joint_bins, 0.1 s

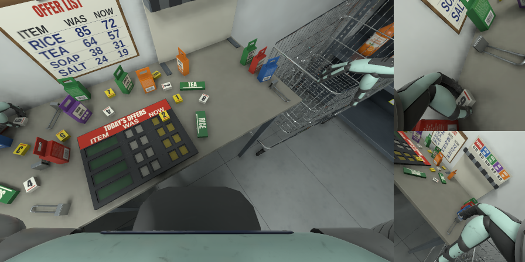R joints 83 116 -81 121 129 -48 -6, 419 -379 189, 0 0 -100, 83 56 0, 81, tips 13 -10 103, 18 89 104, 3 90 105. L joints 42 99 -75 70 150 -23 -43, 434 674 14, -1 13 -99, -100 -2 0, 25, tips 13 -17 105, 18 -55 105, 3 -55 105. Torso joints 219. Base. Head 0 54. Camera 141 1 501, 45 0 -89, 0 -100 0

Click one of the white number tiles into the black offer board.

128 128 128 128 128 128 128 255 128 128 128 128 128 128 128 128 128 130 130 128 129 126 127 131 31 128 129 128 128 128 128 128 128 128 128 128 128 128 128 128
